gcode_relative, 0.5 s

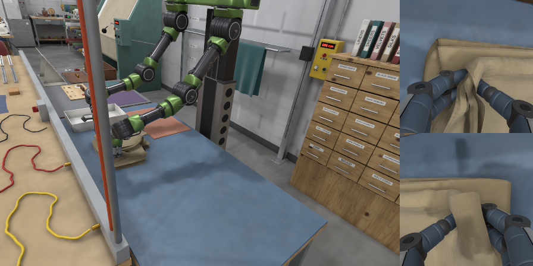R 658 -60 61, 7 26 -96, 0 -96 -26, 5, tips 0 -14 144, 12 9 145, -12 8 146. L 662 127 60, 7 -26 -96, -4 -97 26, 6, tips 0 16 145, 12 -6 147, -12 -8 146. Base. Camera 982 1114 737, -59 -66 -47, -77 63 8

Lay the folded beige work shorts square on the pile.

T1 G91 G1 X1.3 Y0.0 Z-0.7 A-0.2 B0.7 C0.0 S0.0
T2 G91 G1 X1.0 Y-0.9 Z-0.7 A0.4 B0.3 C-0.1 S0.0
